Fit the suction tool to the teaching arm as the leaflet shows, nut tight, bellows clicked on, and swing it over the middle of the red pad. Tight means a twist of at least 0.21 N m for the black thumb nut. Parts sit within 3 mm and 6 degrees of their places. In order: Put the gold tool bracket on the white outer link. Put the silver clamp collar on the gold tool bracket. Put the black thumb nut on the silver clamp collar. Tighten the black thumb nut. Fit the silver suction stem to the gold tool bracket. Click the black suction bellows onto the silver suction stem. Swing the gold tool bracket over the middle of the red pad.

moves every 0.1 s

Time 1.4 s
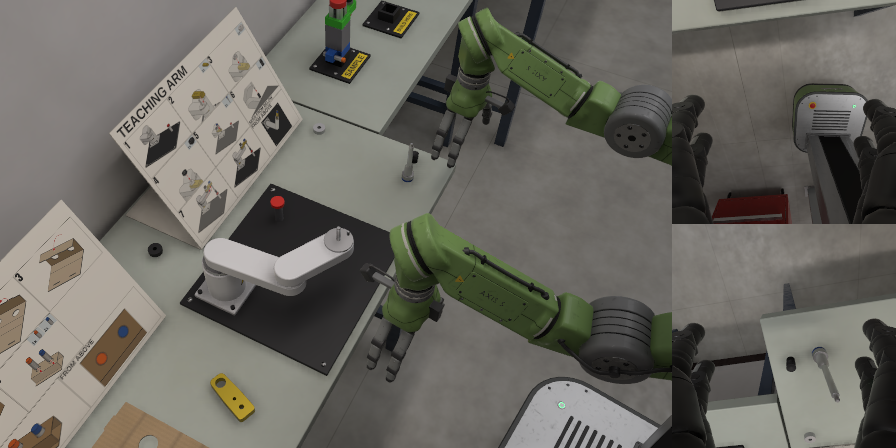C553 R566755499500600500443500418126t518426647i518574647m482574647r482426647e632708462 L531755385500600500558500582126t518574647i518426647m482426647r482574647e601716362

R501499500 L501499500t500499500i500501500m500501500r500499500
R505497506500502500500 Lt500494500i500506500m500506500r500494500
R512495515500504500500 Lt500488500i500512500m500512500r500488500
R520492526500507500500 Lt500489500i500512500m500512500r500488500
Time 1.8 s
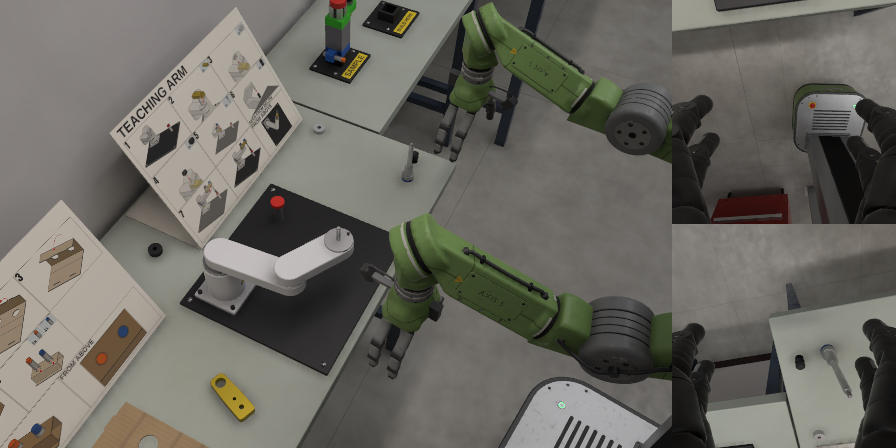C553 R569754504500600500440500420126t518426647i518574647m482574647r482426647e633707463 L531755385500600500558500582114t518565647i518435647m482435647r482565647e601716362

R527490535500510500500 Lt500491500i500511500m500511500r500489500
R526490535500510500500 Lt500494500i500511500m500511500r500489500
R521492528500508500500 Lt500495500i500511500m500511500r500489500
R513495516 Lt500495500i500511500m500511500r500489500
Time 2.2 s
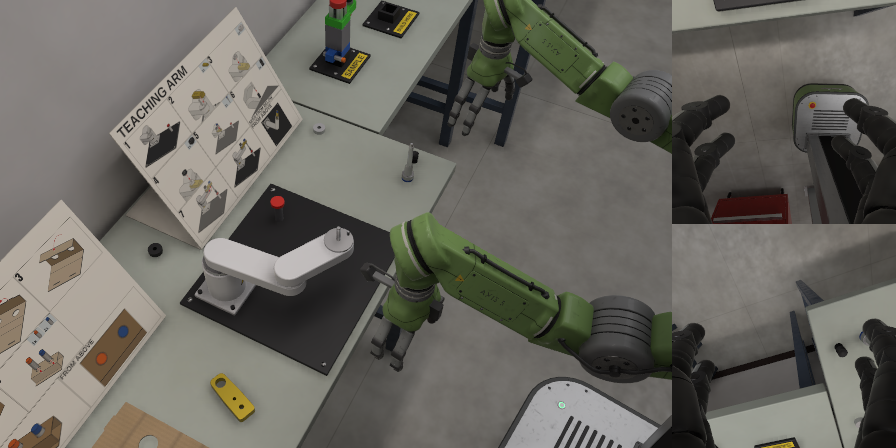C553 R578750517500600499430499429126t518426647i518574647m482574647r482426647e636705469 L531755385500600500558500582092t518556647i518449647m482449647r482551647e601716362

R506497506501502500500 Lt500493500i500511500m500511500r500489500
Lt500492500i500511500m500511500r500489500
Lt500491500i500512500m500512500r500488500
Lt500491500i500505500m500505500r500495500
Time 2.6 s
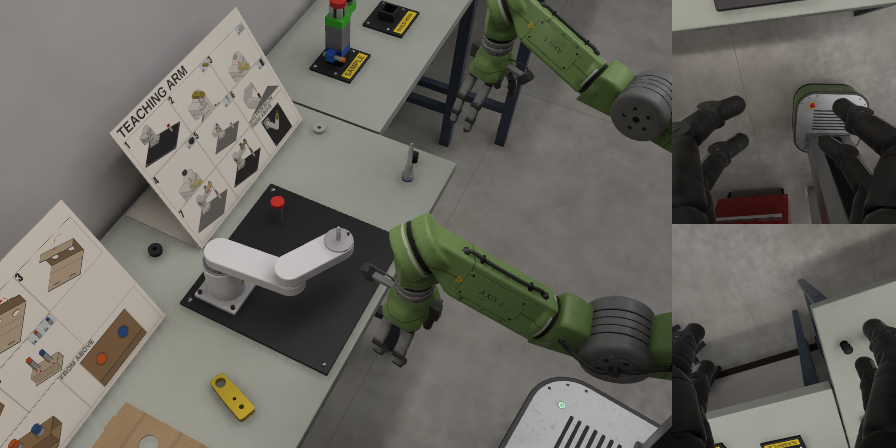C553 R579750518500600500429500429126t518426647i518574647m482574647r482426647e637705470 L531755385500600500558500582069t518546647i518462647m482462647r482538647e601716362

Lt500491500i500505500m500505500r500495500
Lt500492500i500503500m500503500r500497500
R502499499 L502499499t500500499
Lt500490498i500517496m500517496r500483496
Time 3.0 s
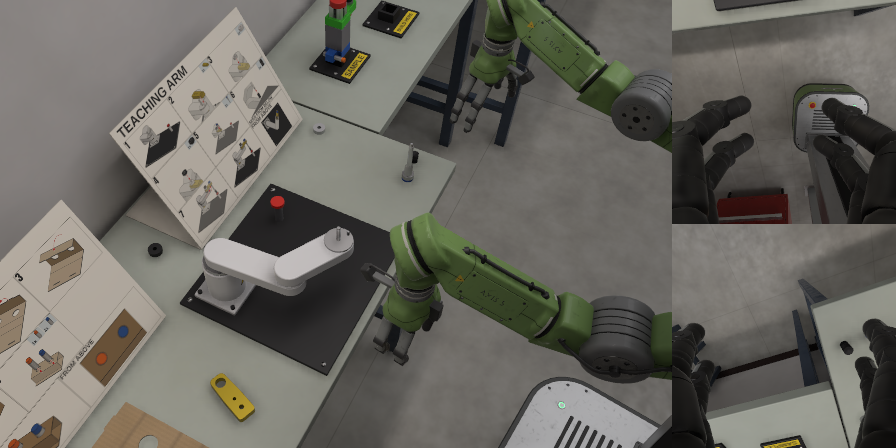C553 R579750518500600500429500429126t518426647i518574647m482574647r482426647e637705469 L532755385500600500558500582058t518539646i518465647m482465647r482535647e601716362

Lt500497500i500501500m500501500r500499500
Lt500492500i500508499m500508499r500492499
Lt500501501i500492502m500492502r500508502
Li500495501m500495501r500505501 B501501501
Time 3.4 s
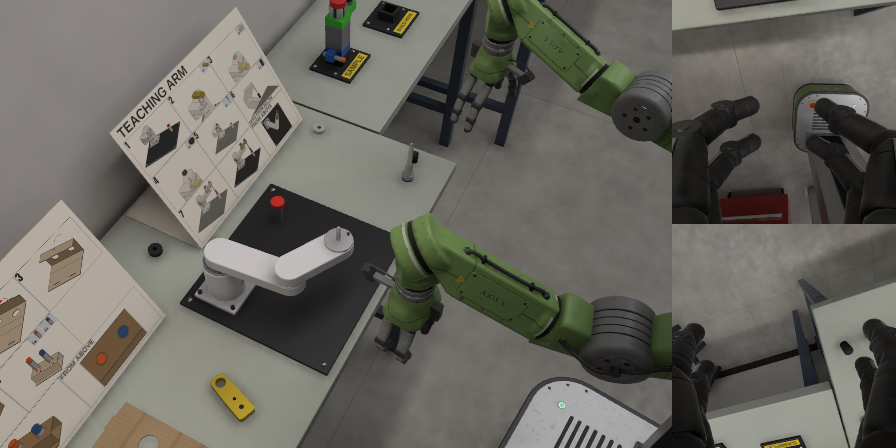C553 R579750518500600500429500429126t518426647i518574647m482574647r482426647e637705469 L532755385500600500558500582047t518533647i518470647m482470647r482530647e602716362

B506509506
B514521515
L498501498 B522534524
B528543530
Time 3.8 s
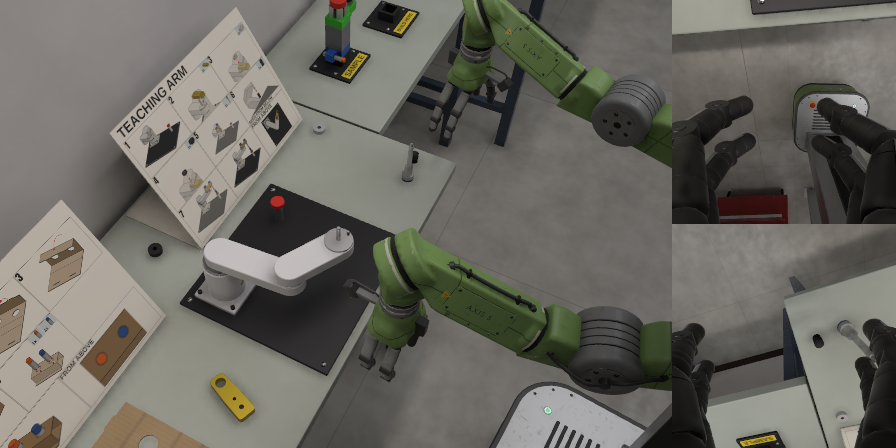C553 R563750510499600500433499426126t518426647i518574647m482574647r482426647e625705465 L522754374499600499554501584052t518535647i518466647m482466647r482534647e594716356

B530547533
B528543531
B522534524
B513521515
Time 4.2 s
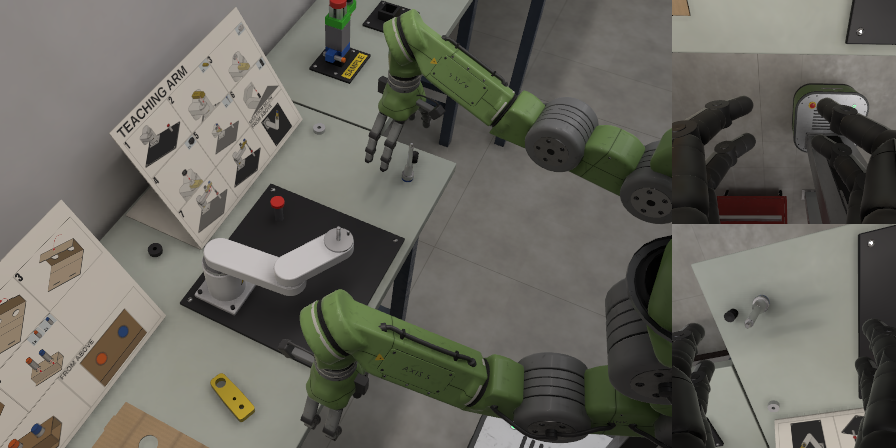C553 R531750491501600501439501421126t518426647i518574647m482574647r482426647e599705453 L502756353501600500546499589052t518535647i518466647m482466647r482534647e577716342

R510498504499500501500
hold
hold
hold
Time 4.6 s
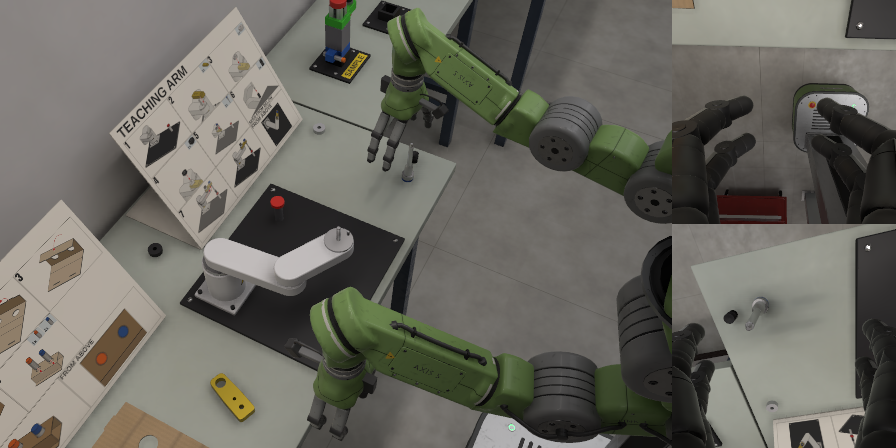C553 R534750492499600499439499420126t518426647i518574647m482574647r482426647e597705452 L505754354500600500546501589052t518535647i518466647m482466647r482534647e576716340

hold
R496500497
hold
hold
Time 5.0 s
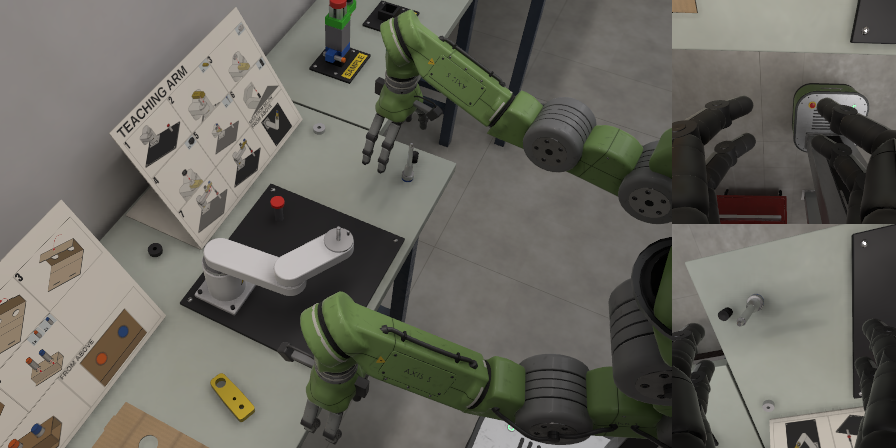C553 R532750491500600500440500420126t518426647i518574647m482574647r482426647e596705452 L503755353500600500546500589052t518535647i518466647m482466647r482534647e576716340

hold
hold
L487503505500503500500
L470509510500506500500
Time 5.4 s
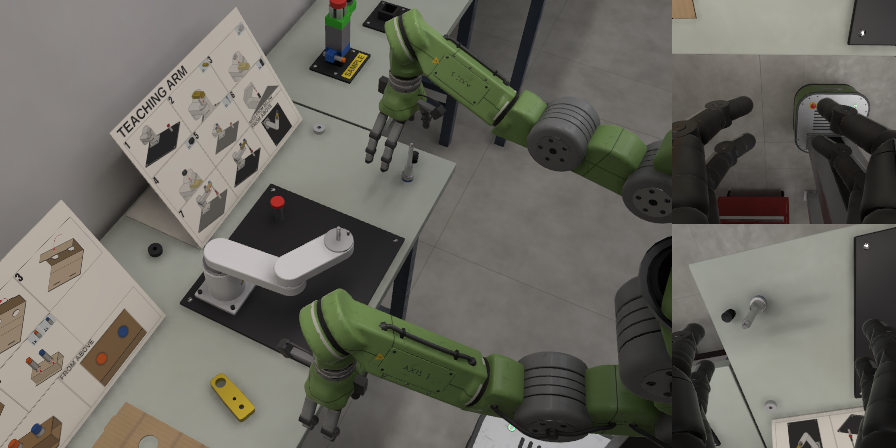C553 R533750492500600500439500420126t518426647i518574647m482574647r482426647e596705452 L500756355500600500548500587052t518535647i518466647m482466647r482534647e574716341

L454513516500509500500
L446515519500512501500
L441515521500513501500
L441516521500513502500
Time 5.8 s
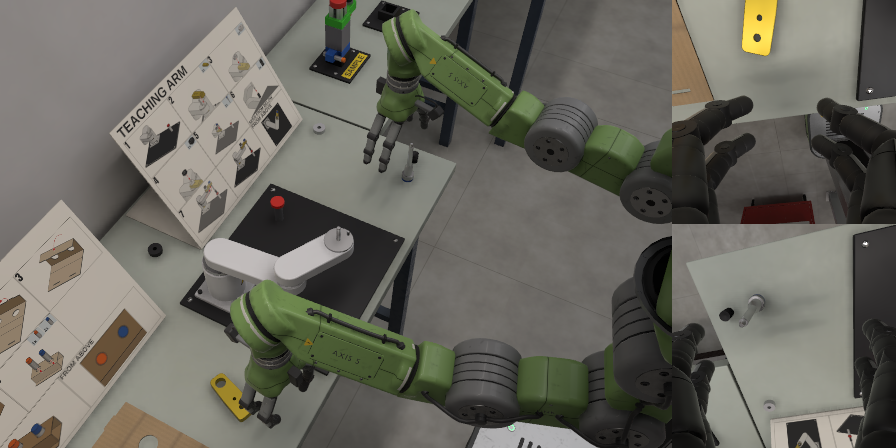C553 R532750491500600500440500420126t518426647i518574647m482574647r482426647e596705452 L477763363502600499562499578052t518535647i518466647m482466647r482534647e553716346

L442515521501513502500
L446516520501513502500
L462519514501509503500
L481522507500504503500
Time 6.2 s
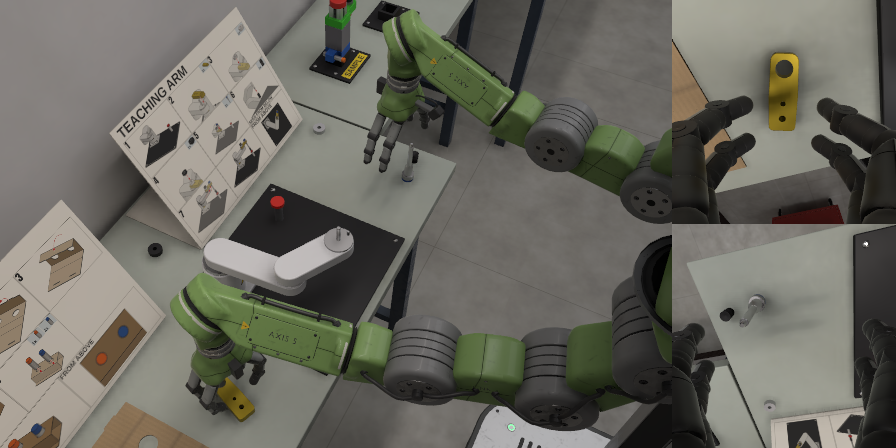C553 R532750491500600500440500420126t518426647i518574647m482574647r482426647e597705451 L458771369502600500573499568052t518535647i518466647m482466647r482534647e533711351

L495515502
L500505500
hold
hold
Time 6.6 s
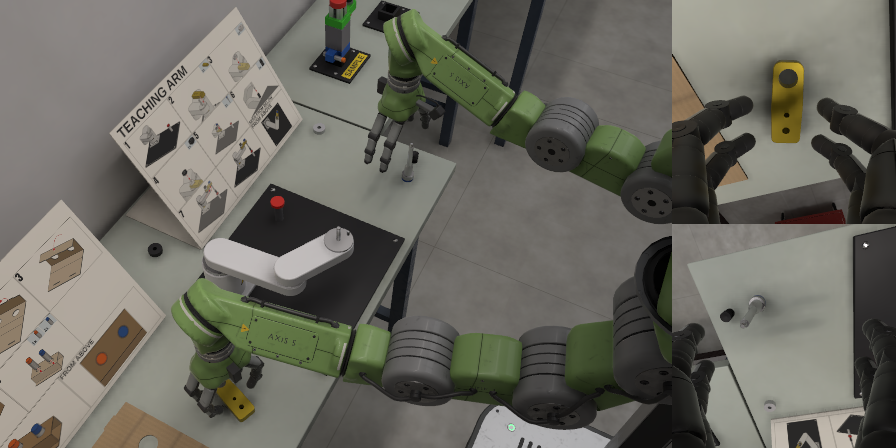C553 R533750491500600500440500420126t518426647i518574647m482574647r482426647e597705451 L457774370500600500573500568052t518535647i518466647m482466647r482534647e532712352

L502510501501501501500
L503521503
L503524502
L501517501
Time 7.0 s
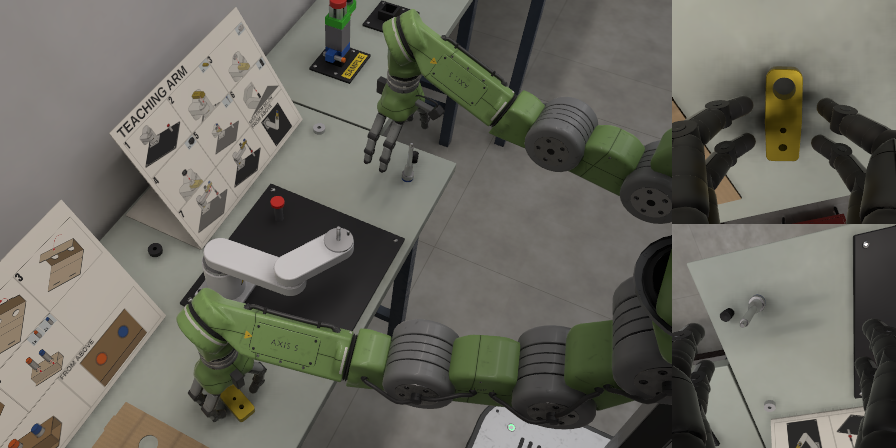C553 R532750491500600500440500420126t518426647i518574647m482574647r482426647e597705452 L457782370500600500574500567052t518535647i518466647m482466647r482534647e533715352

L502510499500500501500
hold
hold
Lr500501500
L501500500t500497500i500503500m500503500r500497500
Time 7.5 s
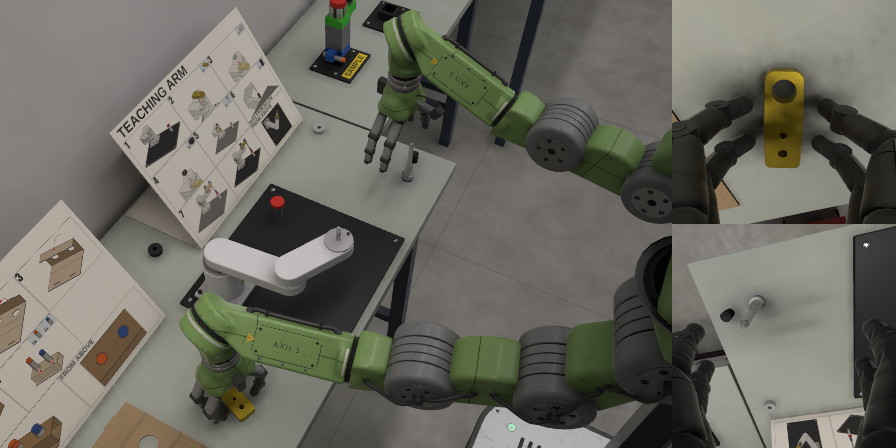C553 R533750491500600500440500420126t518426647i518574647m482574647r482426647e597705452 L457783370499600500574500567052t518535647i518466647m482466647r482534647e533716352

Lt500491500i500509500m500509500r500491500
Lt500488500i500513500m500513500r500488500
Lt500487500i500512500m500513500r500488500
Lt500495498i500507498m500507498r500493498
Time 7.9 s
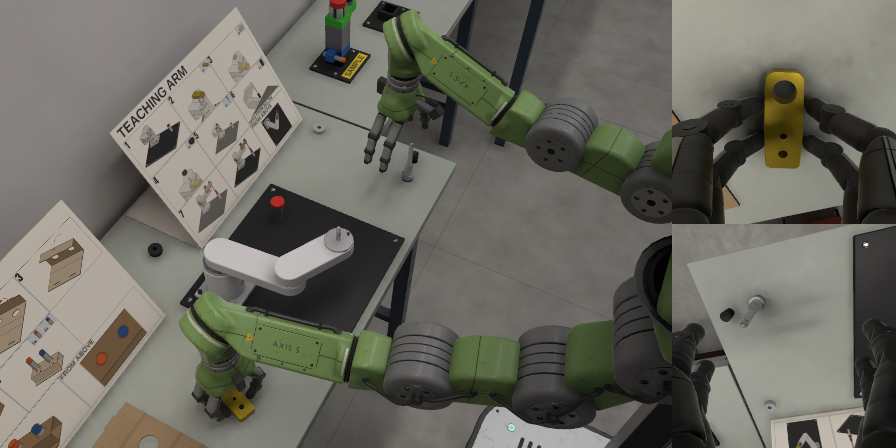C553 R532750491500600500440500420126t518426647i518574647m482574647r482426647e597705452 L457783370499600500574500567030t518523647i518477647m482476647r482524647e533715352

Lt500487495i500520492m500521492r500480493
L502498500t500479490i500532484m500533484r500468485
L501487499t500472487i500538479m500540478r500460478
L501475499t500470485i500540476m500542475r500457475
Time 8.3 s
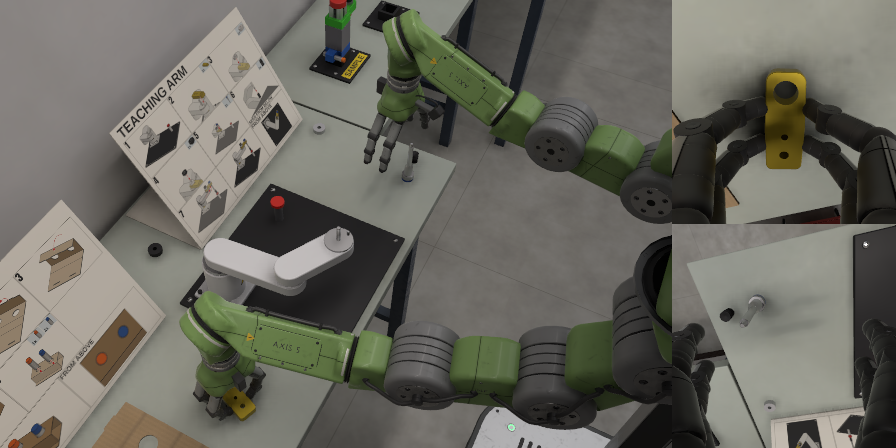C553 R532750491500600500440500420126t518426647i518574647m482574647r482426647e597705452 L457782370499600500574500567024t518520645i518481645m482479646r482522646e533715352

L501470500i500540476m500542475r500456475
L502472500i500541476m500543475
L502482500t500471485
Lr500457475
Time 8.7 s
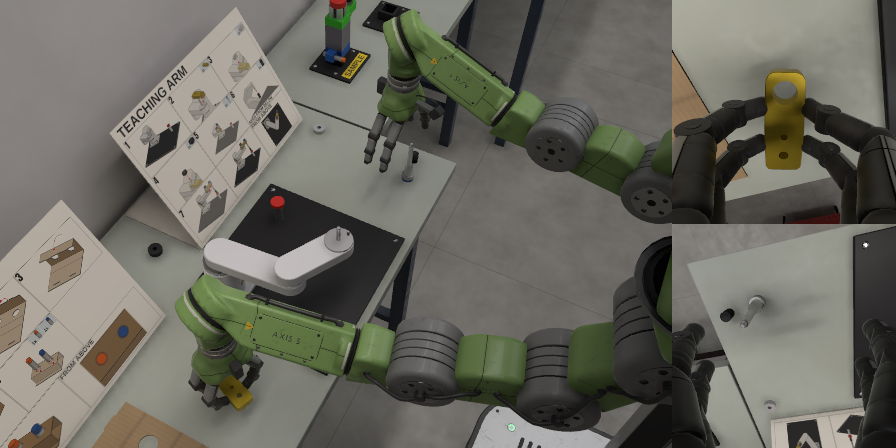C553 R533750491500600500440500420126t518426647i518574647m482574647r482426647e597705452 L458771370499600500574501567023t518520645i518481645m482479646r482522646e534712352

hold
hold
hold
hold
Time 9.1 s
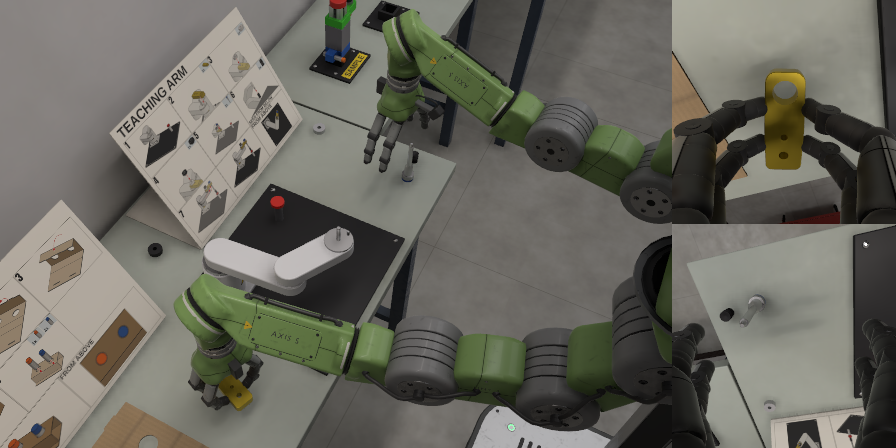C553 R532750491500600500440500420126t518426647i518574647m482574647r482426647e597705452 L457772370499600500574500567023t518520645i518481645m482479646r482522646e533712352

L507487506500504500500
L514475513500509500500
L521463520500514500500e511496509
L527457525500518500500
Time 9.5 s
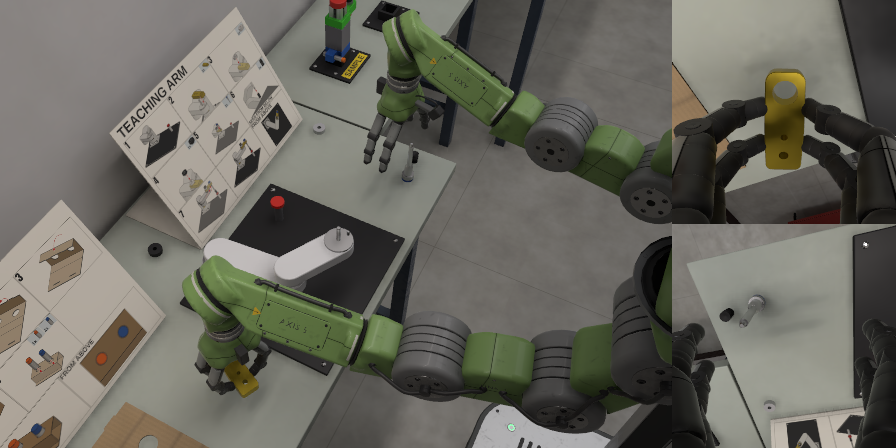C553 R532750491500600500440500420126t518426647i518574647m482574647r482426647e597705452 L462763375499600500581501559023t518520645i518481645m482479646r482522646e537711353

L529452528500520500500
L529452528499520499500
L529452528499520498500
L530454529500521498500
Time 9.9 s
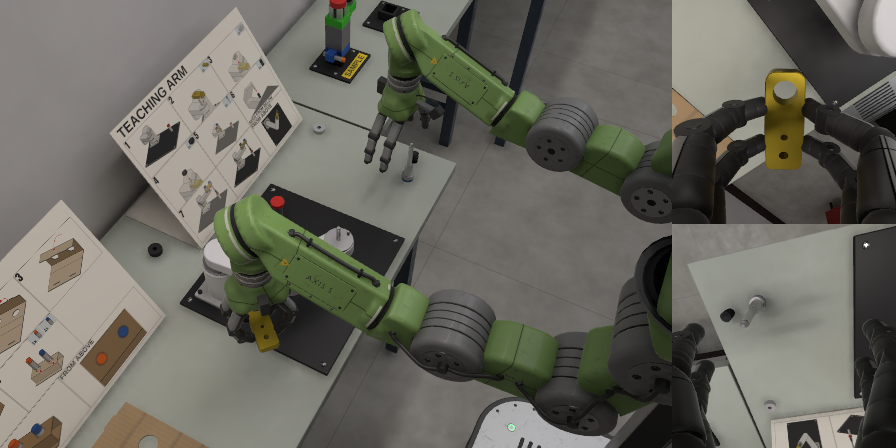C553 R533750491500600500440500420126t518426647i518574647m482574647r482426647e597705452 L473743387498600500594501534023t518520645i518481645m482479646r482522646e543703358

L534461533500524499500
L539471538500528499500
L542477541499531499500
L543480542499532499500
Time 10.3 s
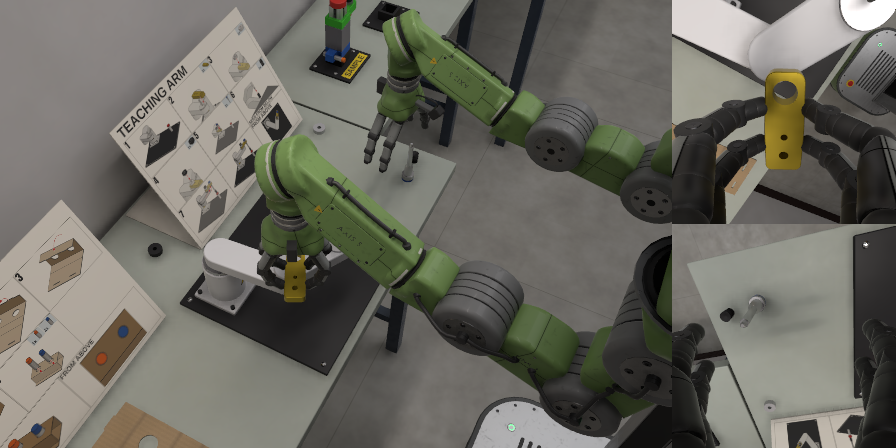C553 R532750491500600500440500420126t518426647i518574647m482574647r482426647e597705452 L488730402499600500600501496023t518520645i518481645m482479646r482522646e551695364

L544483543500532499500
L544487543500533499500
L545492543500533499500
L545498543500534499500
